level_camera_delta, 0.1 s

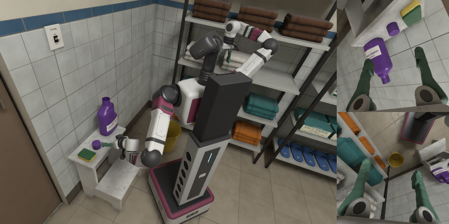R 402 420 1136, 0 100 0, -91 0 -42, 100. L -240 854 761, -67 52 52, -67 -13 -73, 100. Camera 1512, 8 61 79, 99 -12 0

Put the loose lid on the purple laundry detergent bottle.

R500500500 L497502501501498499500
